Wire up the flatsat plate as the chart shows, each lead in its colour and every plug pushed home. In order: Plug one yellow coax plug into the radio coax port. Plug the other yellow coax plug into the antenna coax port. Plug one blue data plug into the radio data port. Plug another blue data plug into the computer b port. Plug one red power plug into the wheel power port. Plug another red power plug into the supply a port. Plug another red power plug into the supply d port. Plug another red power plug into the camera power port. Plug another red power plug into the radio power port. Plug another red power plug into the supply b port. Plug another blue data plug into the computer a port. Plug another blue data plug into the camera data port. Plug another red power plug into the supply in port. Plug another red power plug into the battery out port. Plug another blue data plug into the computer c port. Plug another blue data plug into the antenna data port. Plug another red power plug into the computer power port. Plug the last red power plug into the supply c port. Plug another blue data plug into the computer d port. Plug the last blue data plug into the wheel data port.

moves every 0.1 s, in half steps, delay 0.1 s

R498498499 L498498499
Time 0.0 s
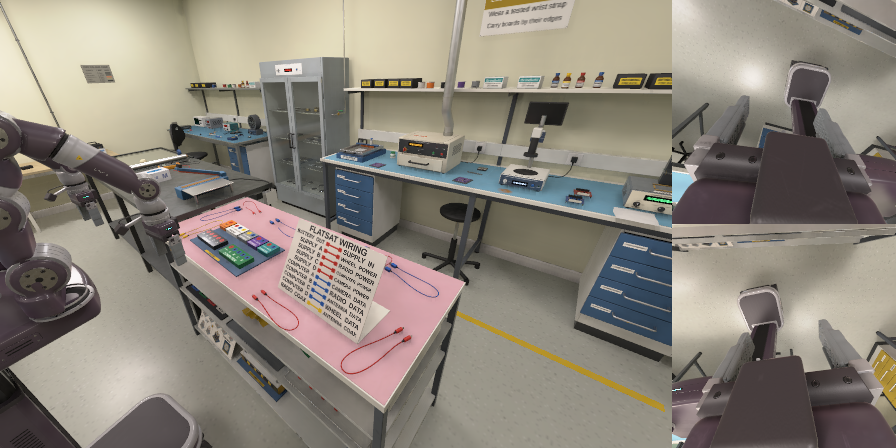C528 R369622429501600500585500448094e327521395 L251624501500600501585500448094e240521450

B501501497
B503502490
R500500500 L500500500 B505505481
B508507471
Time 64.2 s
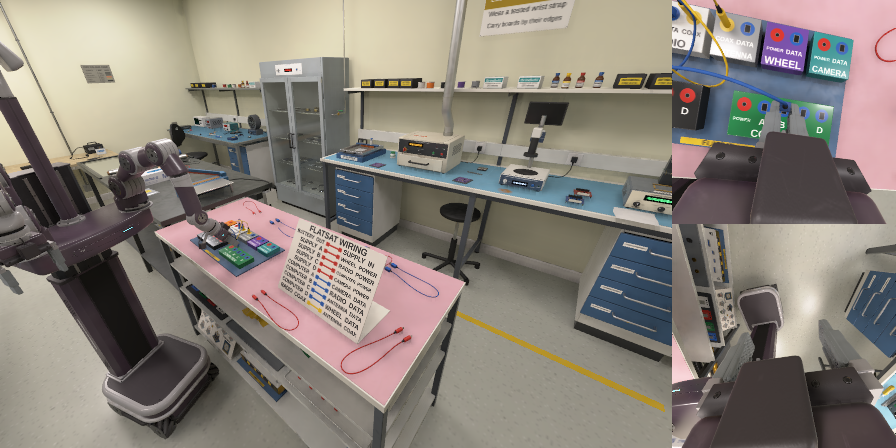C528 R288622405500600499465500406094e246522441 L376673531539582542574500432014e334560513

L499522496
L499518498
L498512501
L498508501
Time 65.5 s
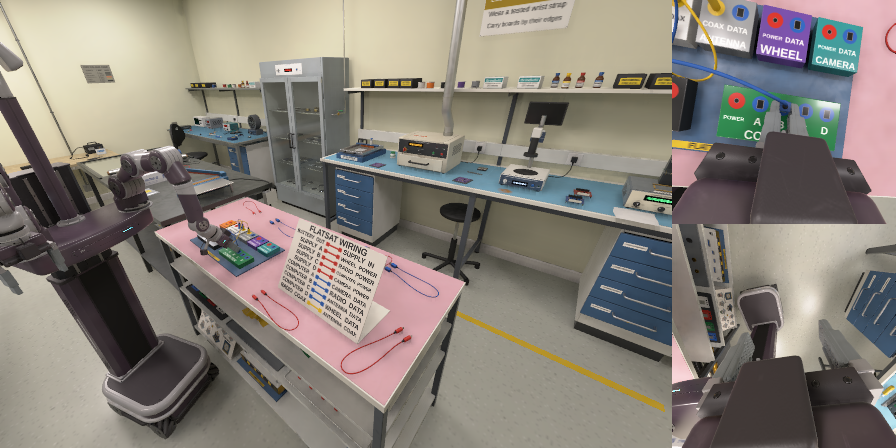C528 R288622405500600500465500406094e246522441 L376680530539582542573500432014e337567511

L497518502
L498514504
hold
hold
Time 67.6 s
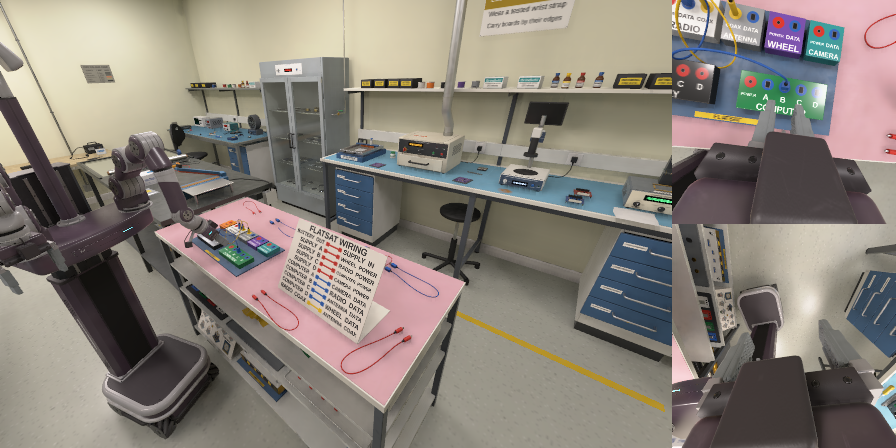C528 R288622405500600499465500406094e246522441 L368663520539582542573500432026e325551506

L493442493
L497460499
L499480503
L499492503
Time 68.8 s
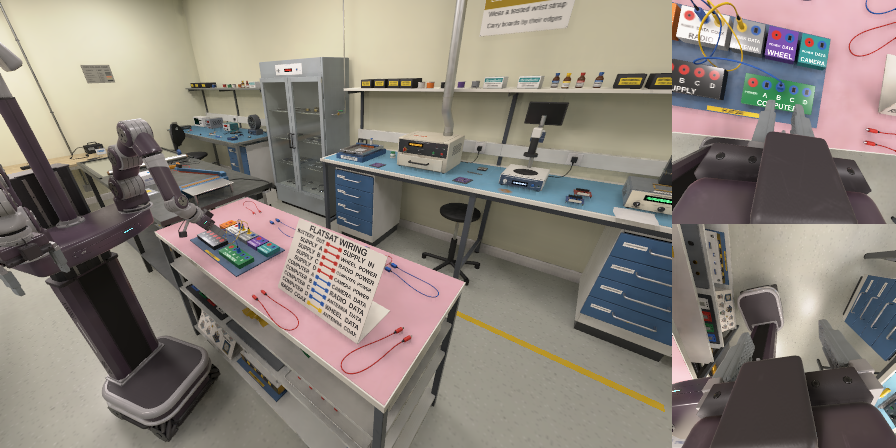C528 R293622402500600499467499406094e250522437 L369650517538582543575500434026e321541506

B541476522
B546472525
B551469527
B555467529
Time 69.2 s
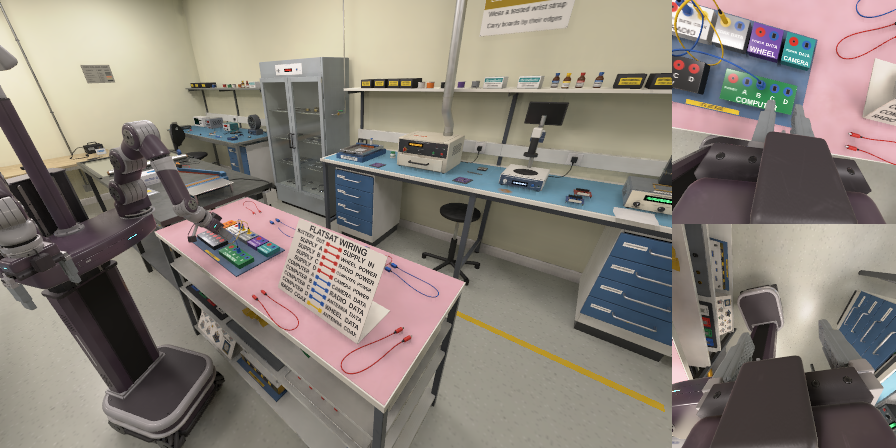C528 R314622389500600499473499404094e266522422 L381651509535582545579500439026e332541496

B559466531
B561465532
B562464532
B561465532
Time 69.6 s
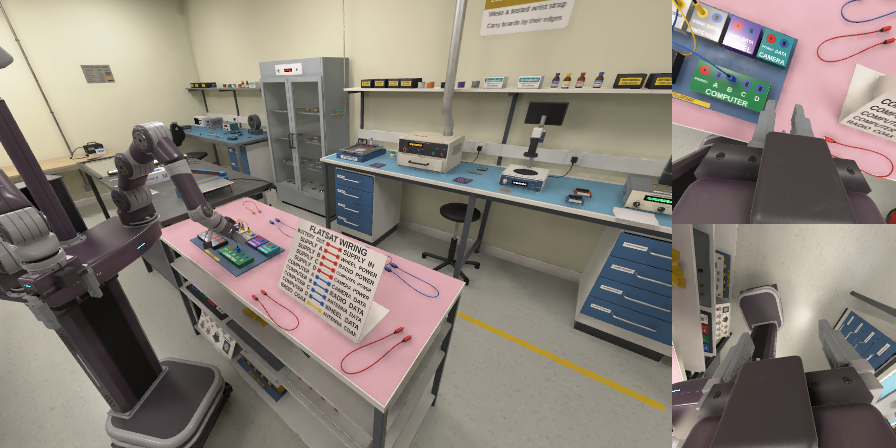C528 R342622373500600500482500402094e291522403 L398651499531582548584500446026e350541482

B559466532
B556467530
B553468528
B549471526
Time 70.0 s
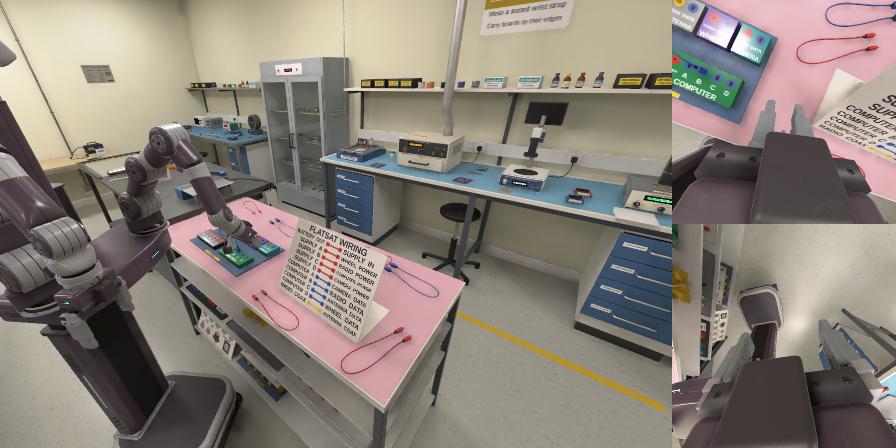C528 R372623361500600500491500400094e318522386 L416651491526582551589500454026e370541470

B543475523
B536478519
B529482516
B522487512
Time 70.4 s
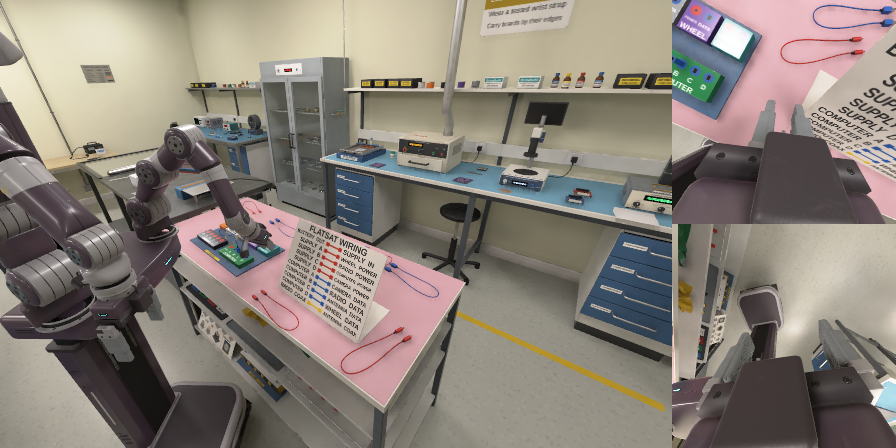C528 R393623354500600500498500400094e339522375 L429651487522582553592500460026e385541462

B514492508
B507496503
hold
hold
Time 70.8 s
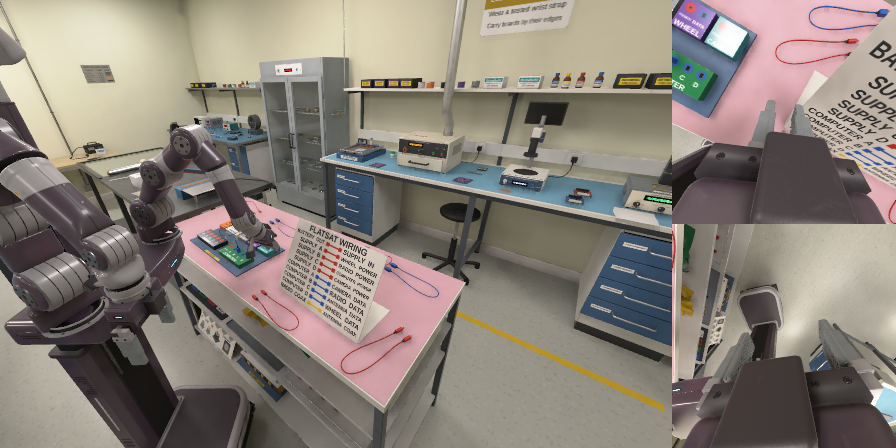C528 R400623352500600500500500400094e347522371 L433651486521582553593500462026e391541460

hold
L500500500
hold
hold
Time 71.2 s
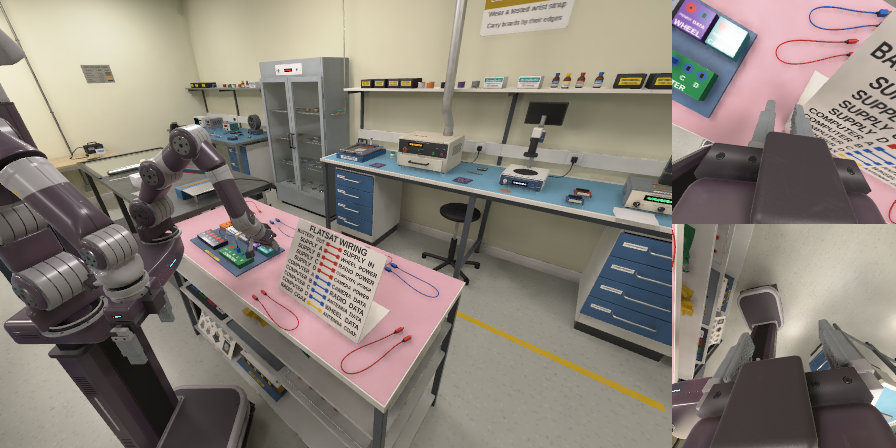C528 R399622352500600500499500400094e347522371 L432651486522582553593500462026e391541460

hold
hold
L507486504502510500526
L520470508508524500500
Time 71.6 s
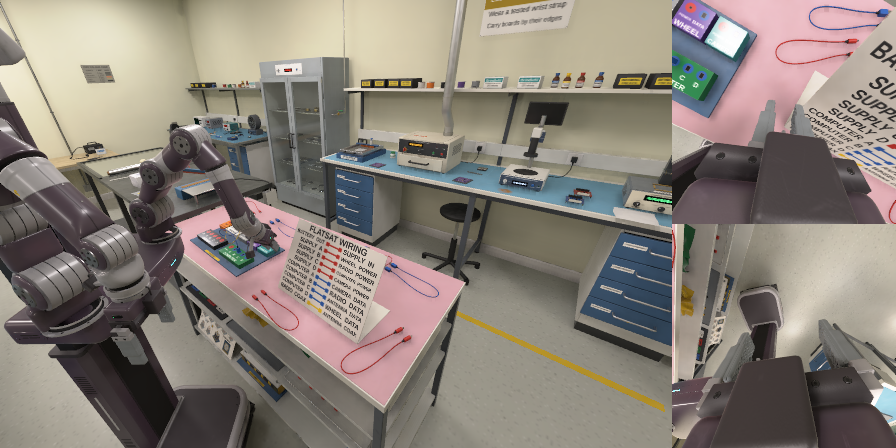C528 R399622352500600500499500400094e347522371 L433651486522582553592500461028e391541460

L540448513515542501500
L556428520523558501500
L565414524531566501500
L569410525537566502500
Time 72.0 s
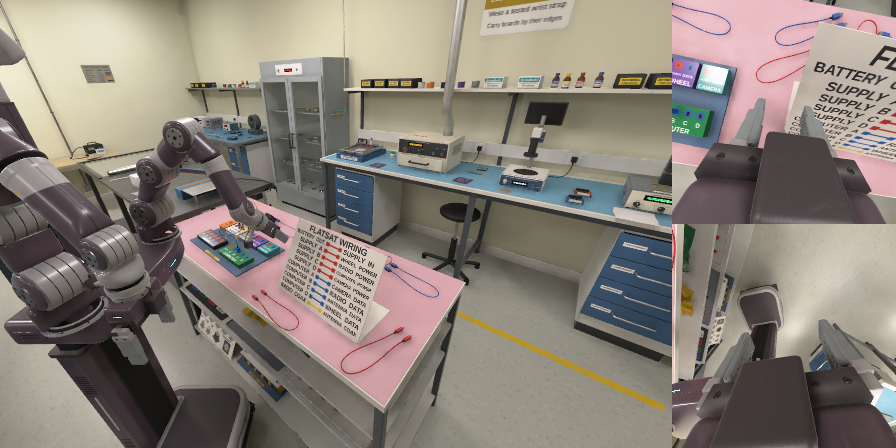C528 R399623352500600500500500400094e347522371 L442638489540575553574508433052e386536462

L571408523541564501500
L571406523545562500500
L571406523549560501500
L571410525556556501500
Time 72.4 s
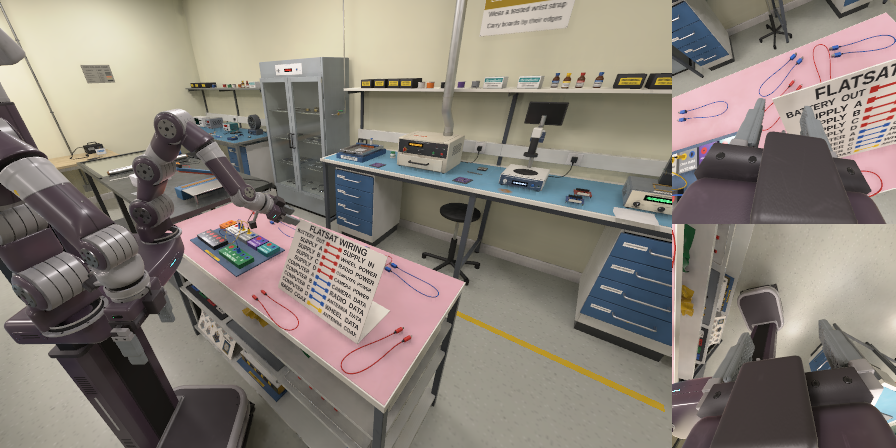C528 R399622352500600500499500400094e347522371 L458619494563559550536534413052e379531467

L573424530558552503500
L578440537561548504500
L585464548563544508500
L589484555566540511500
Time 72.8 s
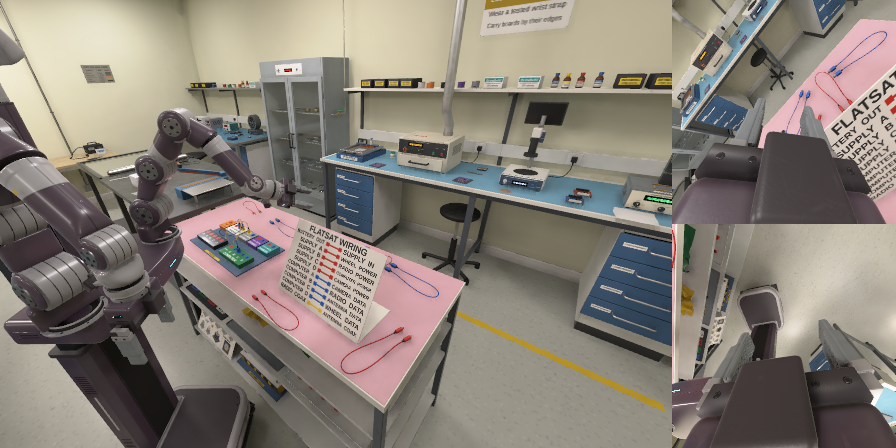C528 R399622352500600500499500400094e347522371 L474604501579541545503571430052e379531471

L590494559568538511500
L587496558570538510500
L573510551571536512500
L555530541571536514500
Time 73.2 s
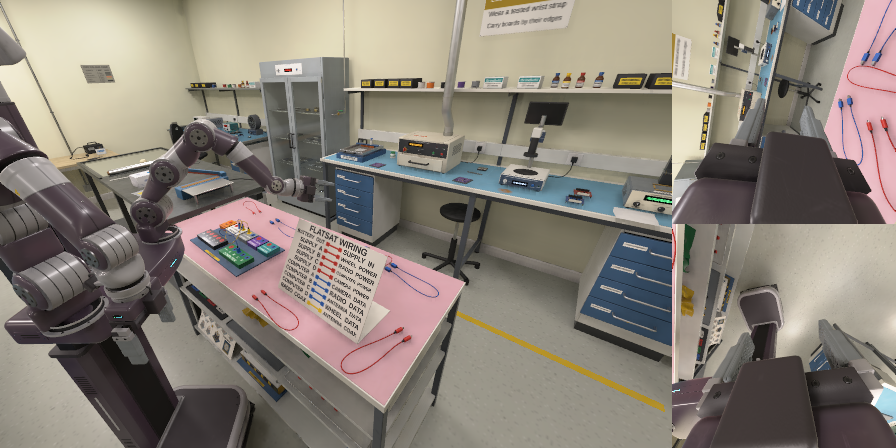C528 R400622352500600500499500400094e347522371 L493603514588527539481595476052e391540479

L526562523567540525500
L500590508564542537500
L484604500562544539500
L478612495562548537500
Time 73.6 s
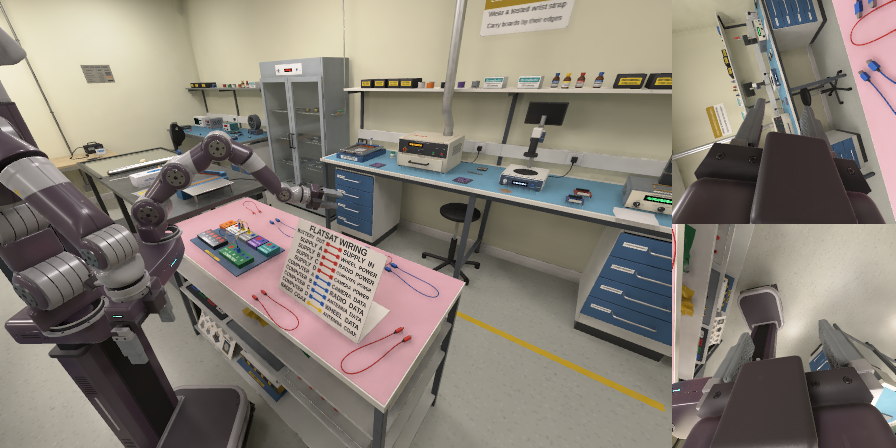C528 R399622352500600500499500400094e347522371 L498618518591530527462587531052e398550487

L476614495559550534500
L476614495558550530500
L476612495557554526500
L476610495554556522500
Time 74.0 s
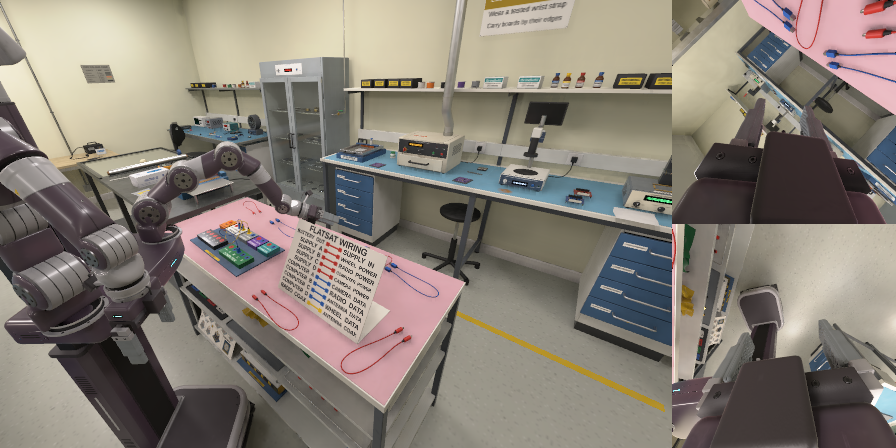C528 R399622352500600500499500400094e347522371 L494642517589544511465552578052e402561495

L474610496554556518500
L476608495553556515500
L483600496545550510500
L491588496534540506500
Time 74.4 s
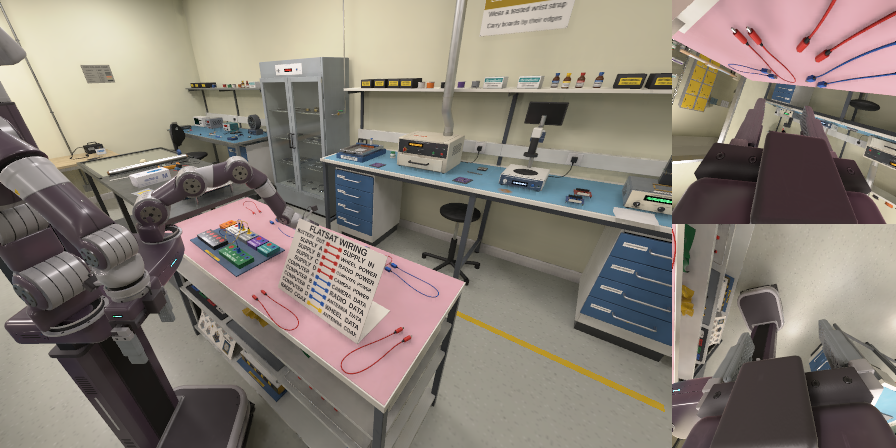C528 R399622353500600500499500400094e347522371 L490666517584554495498513599052e405576502

L497564497519522504500
L503542495508508500500
L503520497502502500500
L501508498
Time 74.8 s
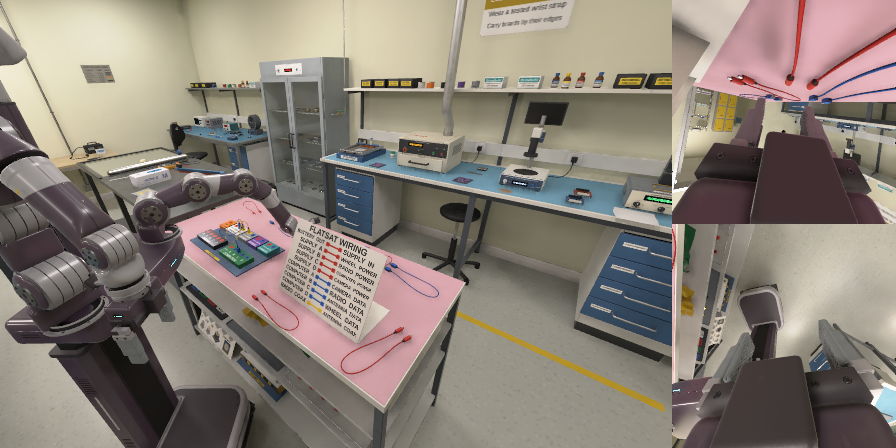C528 R399622353500600499499499400094e347522371 L491679516581557490513500599052e407589504

hold
hold
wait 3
L498496499
hold
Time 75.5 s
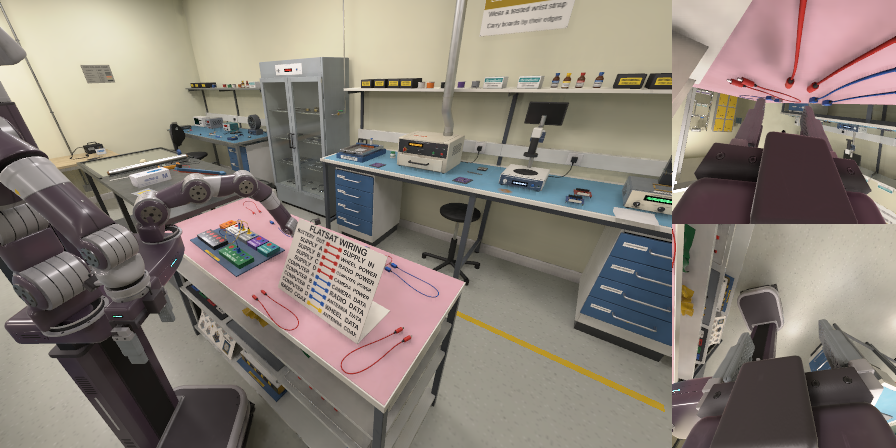C528 R399622353500600499499499400094e347522371 L491679516581557490513500599052e407590504

hold
L500498498
hold
L500498498500500500473
L506504499
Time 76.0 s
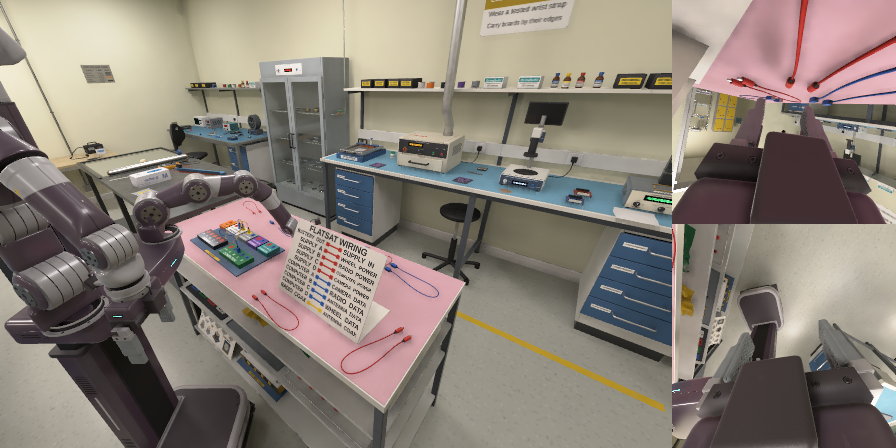C528 R399622353500600499499499400094e347522371 L491679516581557490513500599052e407590504

L515512501
L523522501
L529528501
L523532501
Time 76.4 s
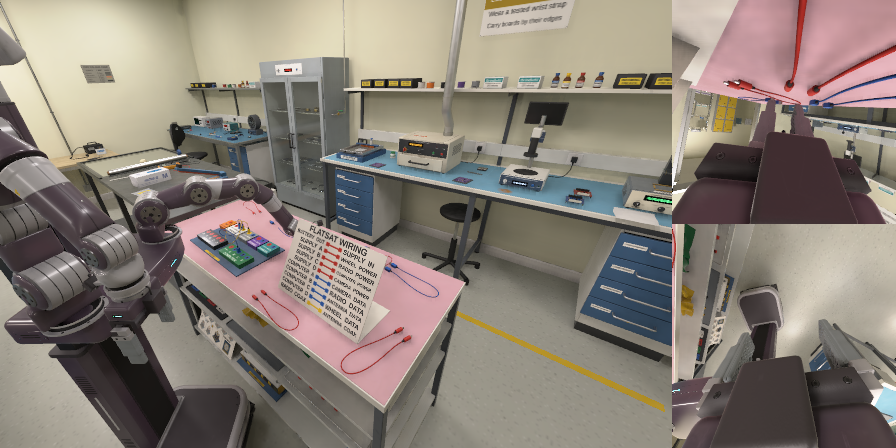C528 R399622352500600499499499400094e347522371 L494682516581557489513500599025e408595504

L515530501
L506522499
L500516498
L500510498
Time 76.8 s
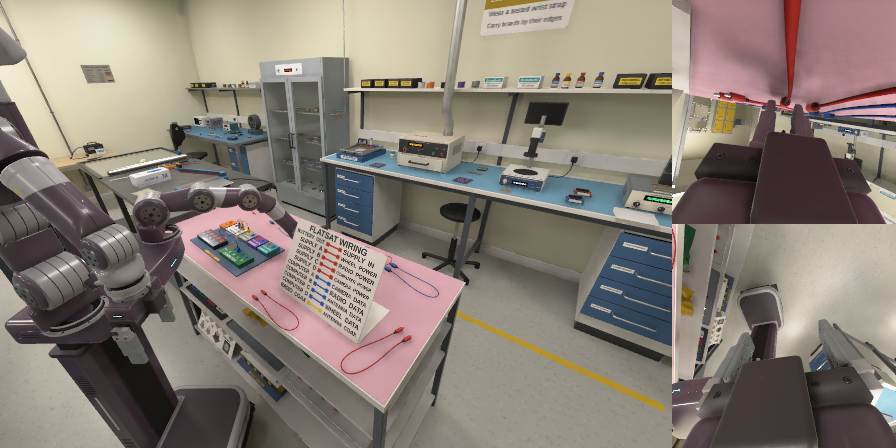C528 R399622353500600499499499400094e347522371 L498689517581558489513500599025e409604503

L498506499
hold
hold
hold
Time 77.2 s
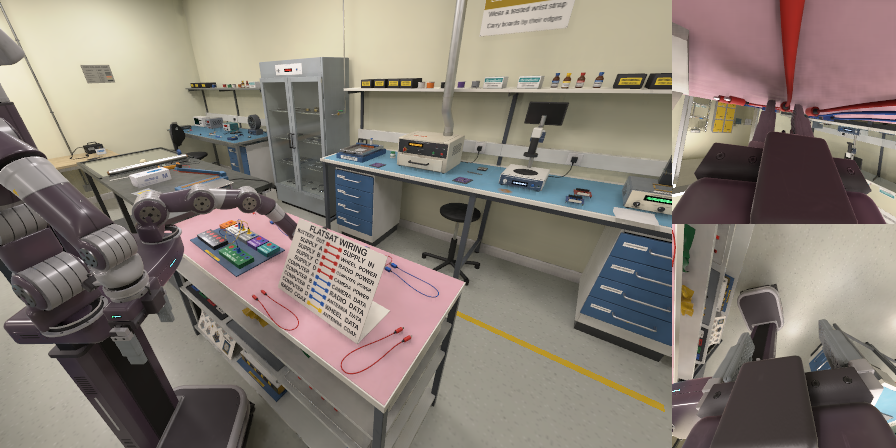C528 R399622352500600500499500400094e347522371 L498690517582557490513500599025e409606503

L500506498
hold
hold
L496502499
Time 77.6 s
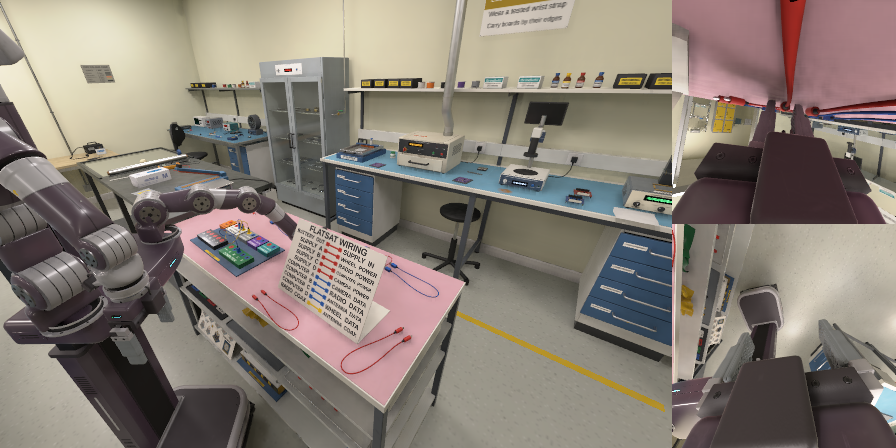C528 R399622352500600500499500400094e347522371 L498690517582557490513499599025e409606503

L494498499
hold
L495498497500500500475
hold
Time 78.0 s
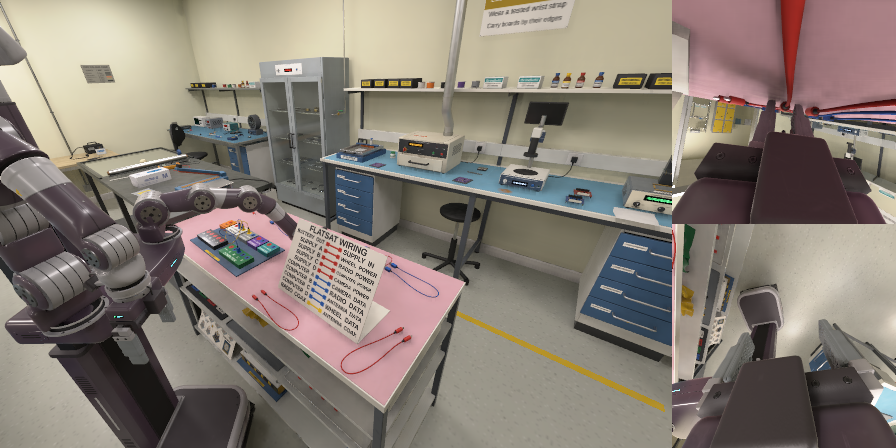C528 R400623352500600499499499400094e347522371 L498690517581557490513500599025e409605503

hold
hold
L498496500
L498486500
L498474499498498500500
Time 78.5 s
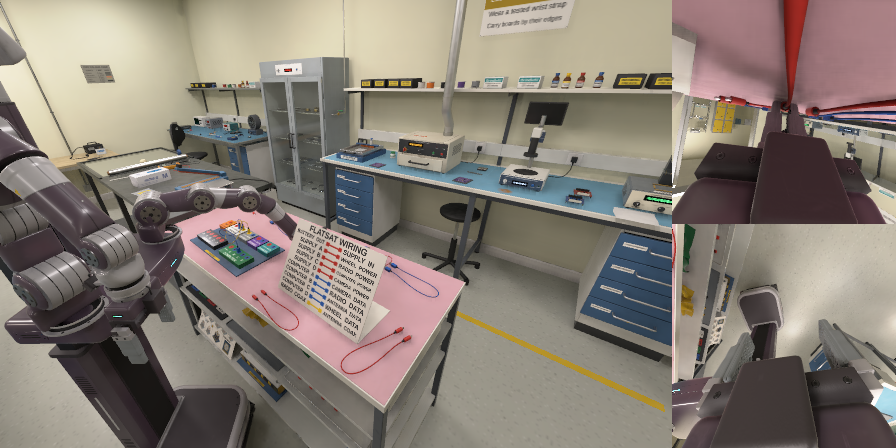C528 R399622353500600499499499400094e347522371 L498690516581557490513500599011e409605503

L494454499496496501500
L488436503493494504500
L475428508479482507500
L460428515463470510500
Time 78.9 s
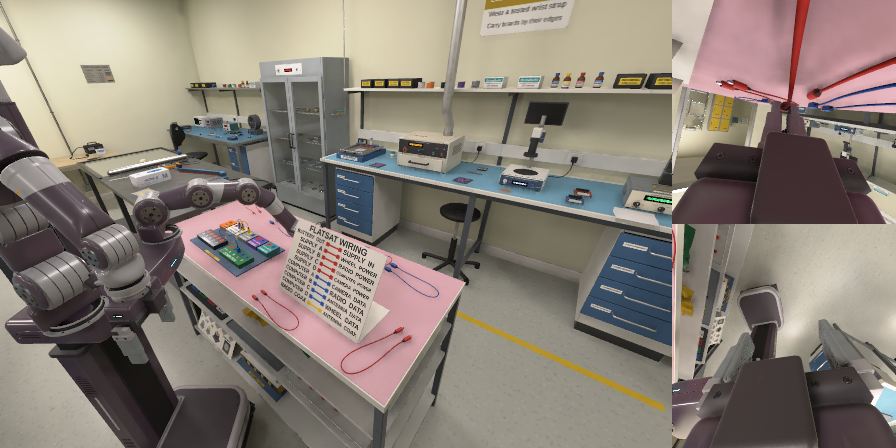C528 R399622353500600499499499400094e347522371 L497681517581558491510503599011e409595503

L449428520454460513500
L440428524447454512500
L436432525445450511500
L434436527445448511500
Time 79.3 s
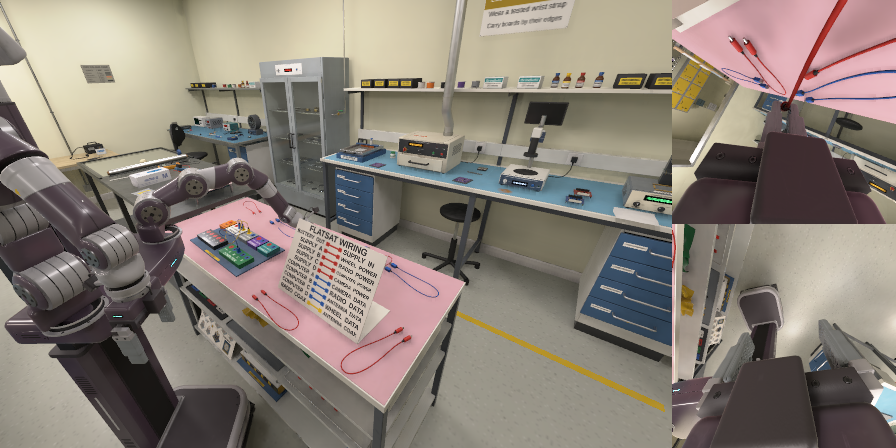C528 R399622353500600499499499400094e347522371 L487666521579561494481533592011e404576505

L431450528445444511500
L423468530445442511500
L414484534445440511500
L410494537445438511500
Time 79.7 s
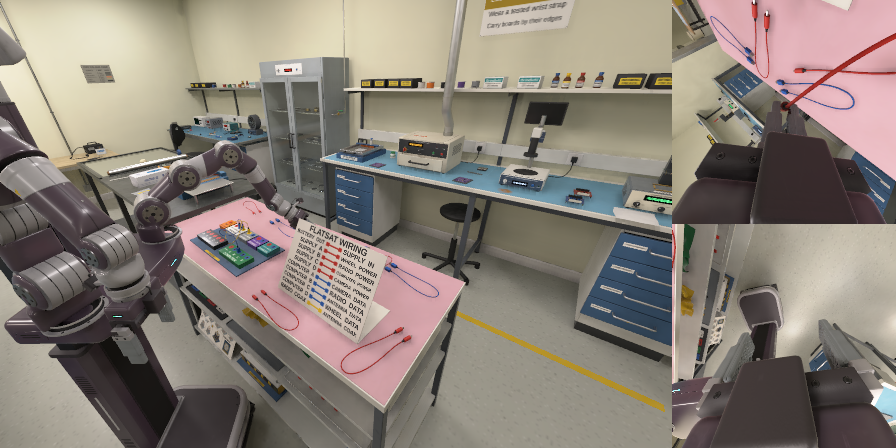C528 R399622352500600499499499400094e347522371 L472656527576565500447562558011e396561507

L408500538445436509500
L408500536446434506500
L408500536448432506500
L408500538448430504500
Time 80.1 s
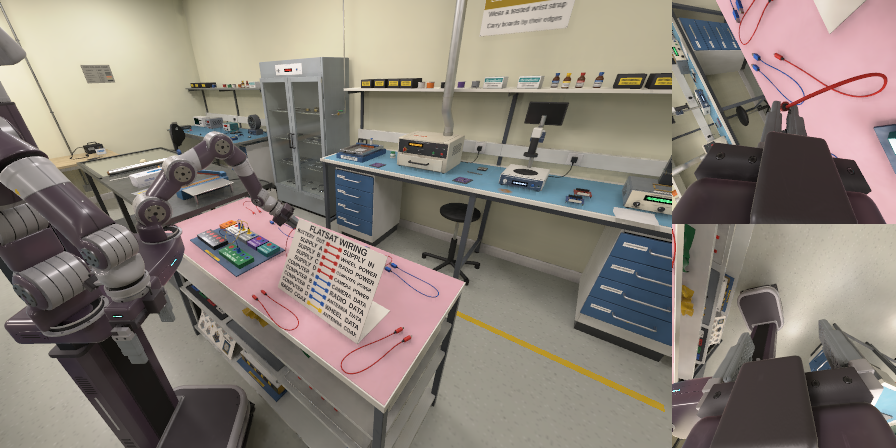C528 R399622353500600499499499400094e347522371 L453656535571570506430571500011e387554512

L406500538449428501500
L406500538451428499500
L406500538452426499500
L408500538454424496500
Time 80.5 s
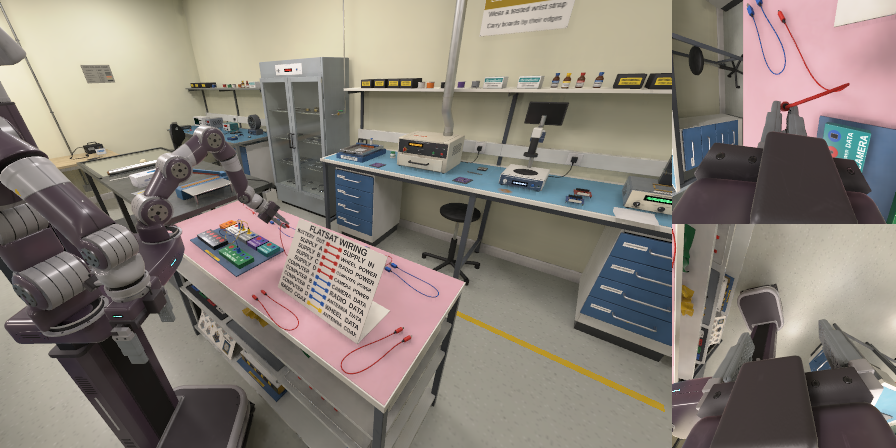C528 R399622353500600499499499400094e347522371 L433656544565574514445559441011e378549516

L408502538455424494500
L408506538455422492500
L408512538457420491500
L410518537459422491500
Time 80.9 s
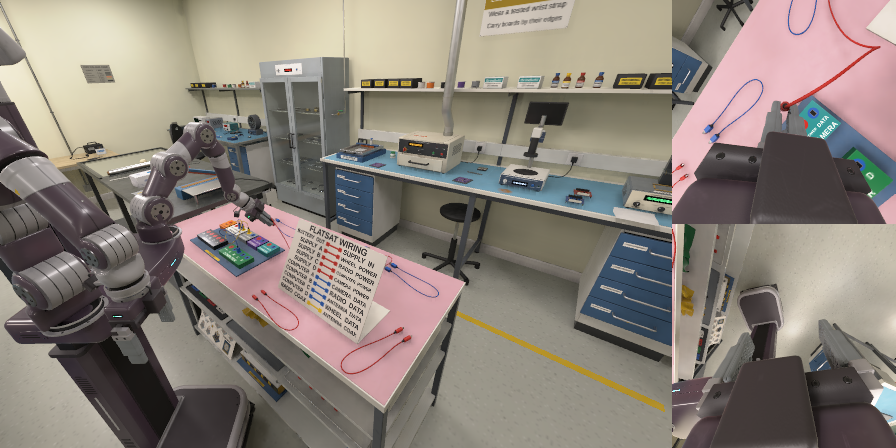C528 R399622353500600500499500400094e347522371 L414657552559578523491534406011e369547520

L415526534463426490500
L427532529467434489500
L447544520478452493500
L470550511489472496500
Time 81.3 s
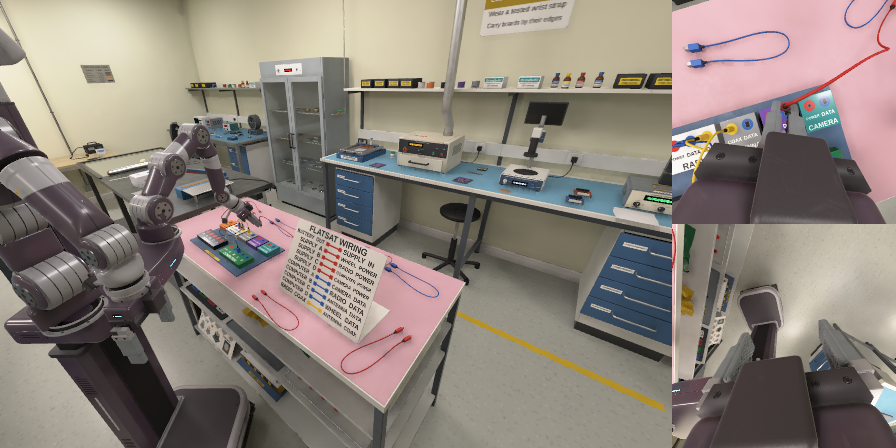C528 R399622353500600500499500400094e347522371 L397663559551581529543506410011e361549527

L487546505496486499500
L494534499
L498518499
L500508498
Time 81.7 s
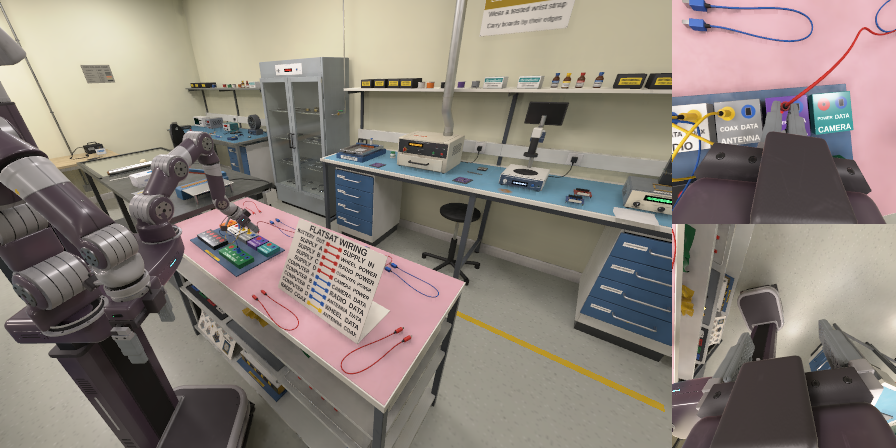C528 R399622353500600499499499400094e347522371 L393672561548582531555500416011e361557532

hold
hold
hold
hold
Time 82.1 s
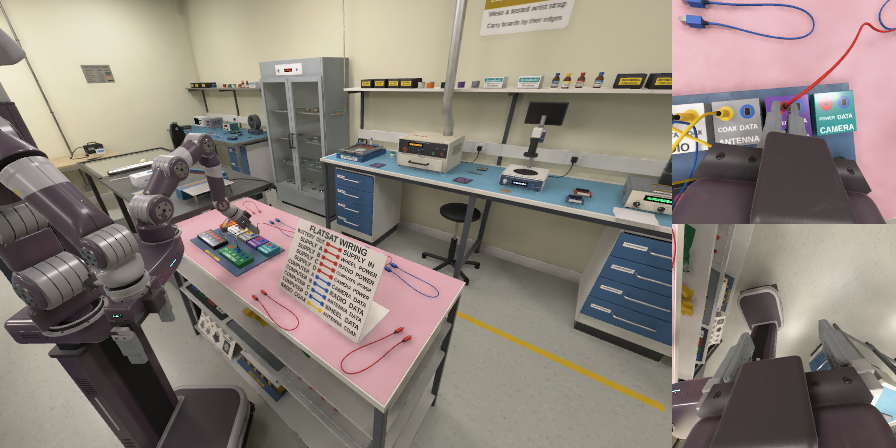C528 R399622353500600499499499400094e347522371 L393674561548582531555500416011e361559533

L494510501
L491522506
L493526504
L496522501
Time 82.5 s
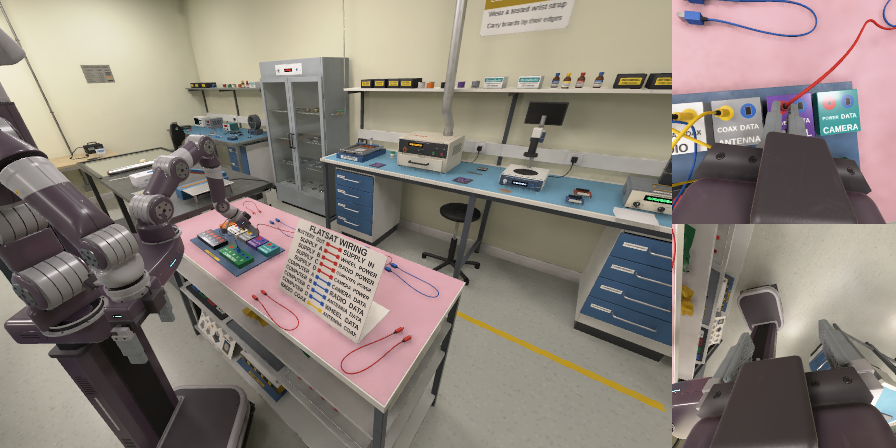C528 R399622353500600499499499400094e347522371 L392676562548582531554500416011e361561534

L498514499
Re500502500 L500508498e503510514
L500508498
L500512498
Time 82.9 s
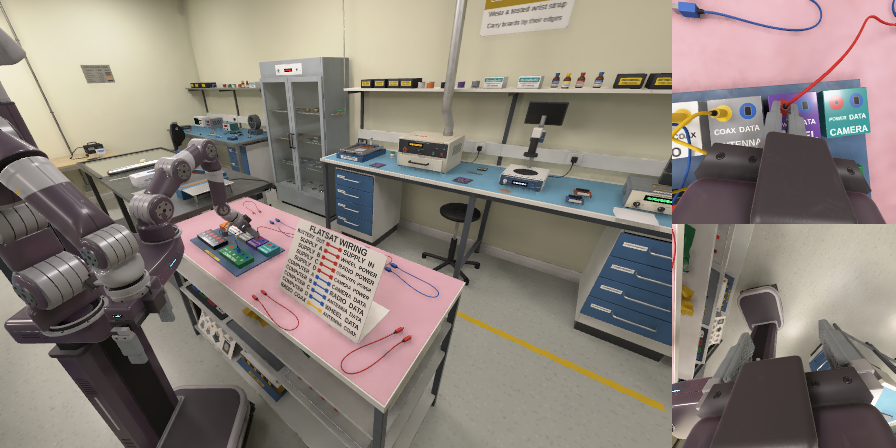C528 R399622353500600500499500400094e347522371 L392680562548582531555500416011e361564537

L500510498
hold
hold
L500510498
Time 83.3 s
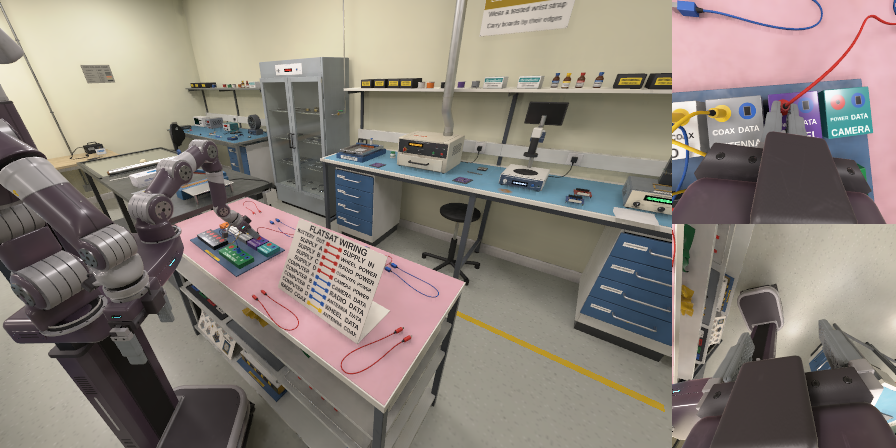C528 R399622352500600500499500400094e347522371 L392681562549581532554500416011e361566538

L498514499
L498518499498500500500
L497518497
hold
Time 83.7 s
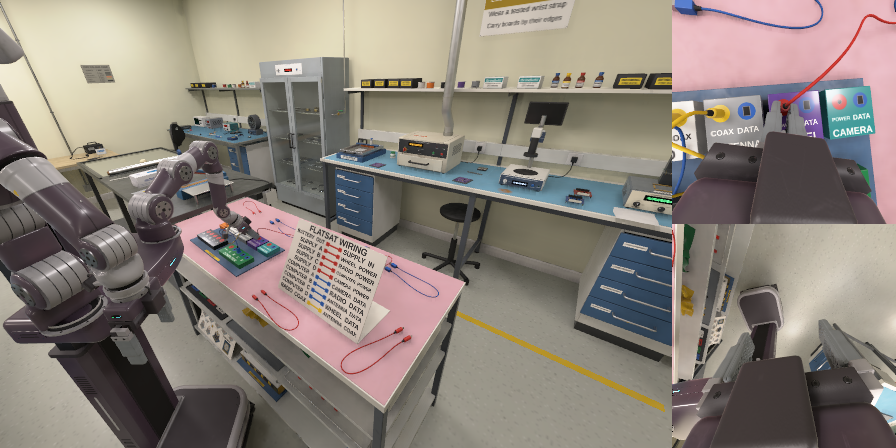C528 R399622352500600500499500400094e347522371 L392682562550580532554500416011e361567539

L499516496
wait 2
L499510496
L497504497497500505514
L497502497497500503513
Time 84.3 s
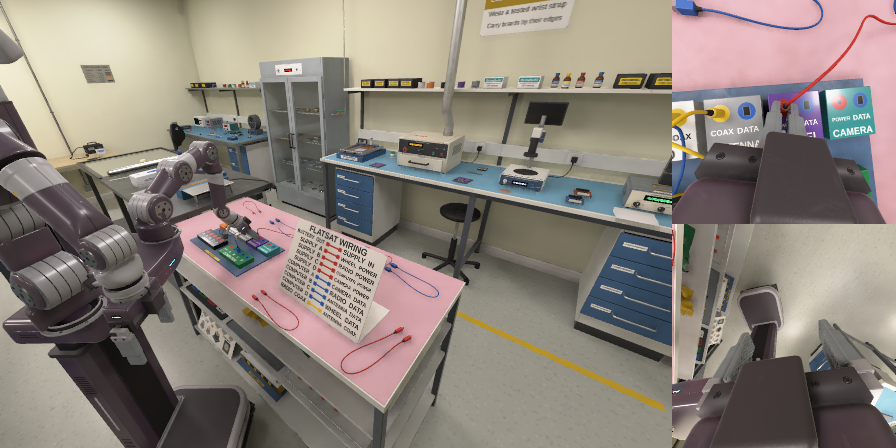C528 R399622352500600500499500400094e347522371 L392682562550581532554500416014e361567539

hold
L500500500
L500498500
L497490497
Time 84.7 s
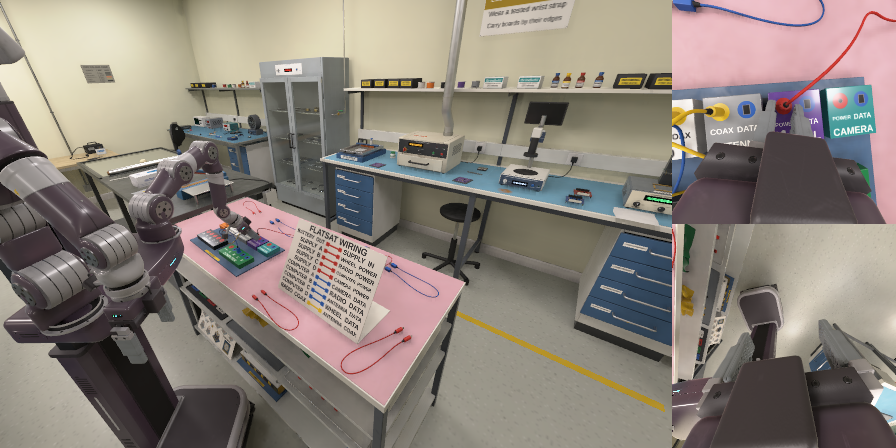C528 R399622353500600499499499400094e347522371 L391683562549581531554499416024e361567538

L490478492
L480464484
L471454480
L468448477
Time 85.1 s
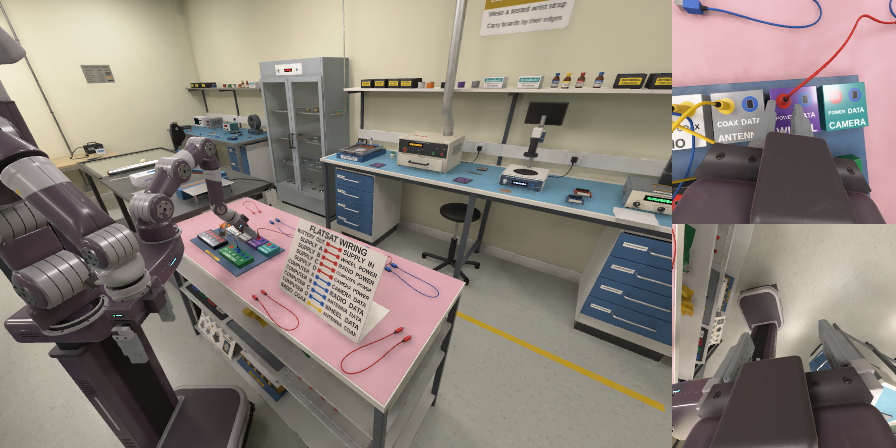C528 R399622353500600499499499400094e347522371 L389677560549581531555500416024e359563537

L466444477
L468442477
L468440479
L475432481
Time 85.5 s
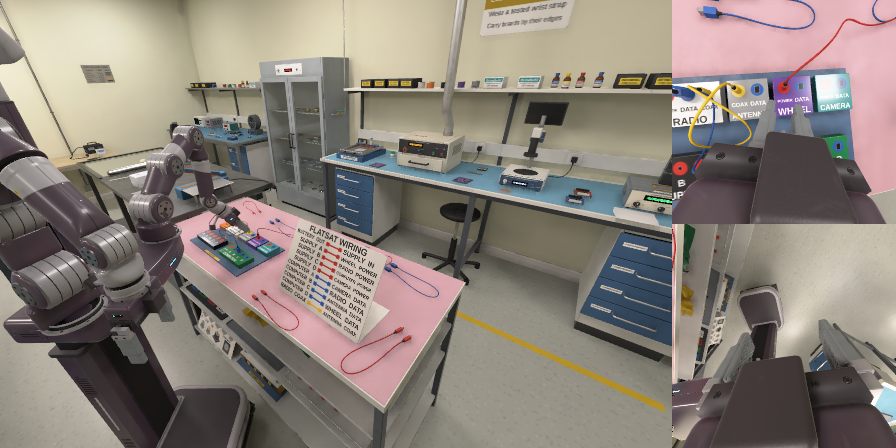C528 R399622353500600499499499400094e347522371 L381666555549581532555500416024e352552532

L485424487e475430438
L492416494e481430424
Re504496499 L497416497e482436422
L500434500e488452439
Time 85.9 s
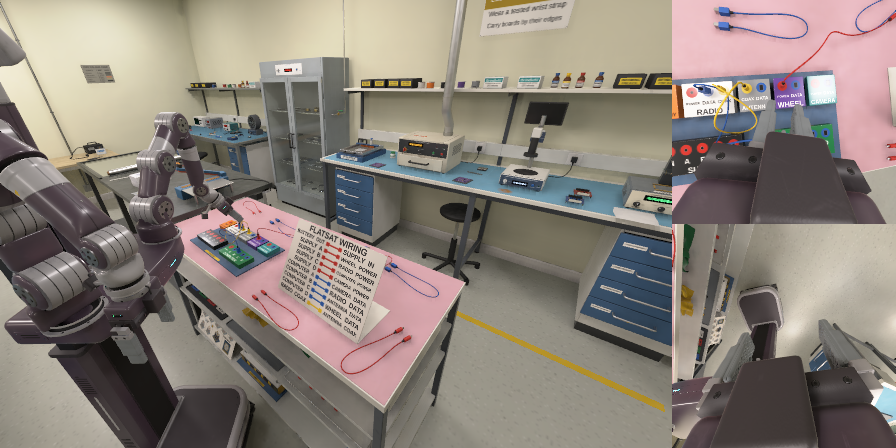C528 R399622353500600499499499400094e347523371 L378649553549581532555500416024e347537519

L502456500e493472461
L502478500e497486480
Le499496494
hold
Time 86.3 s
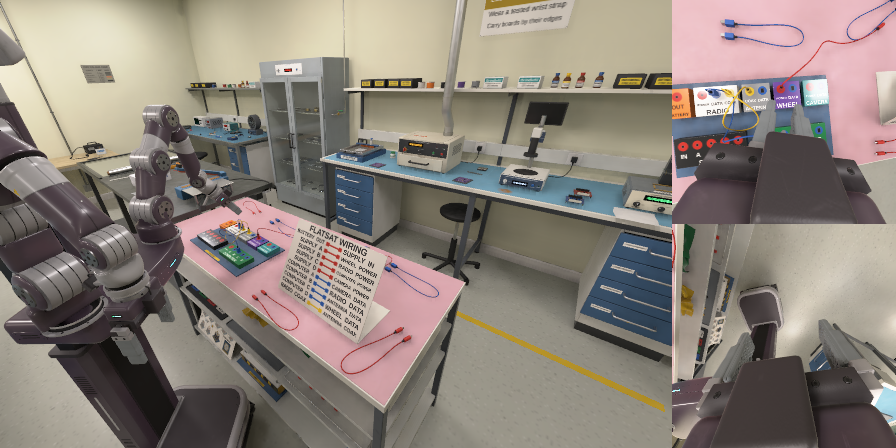C528 R399622352500600499499499400094e347522371 L378641553549581532555500416024e345530510

hold
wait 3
L502500500
hold
hold
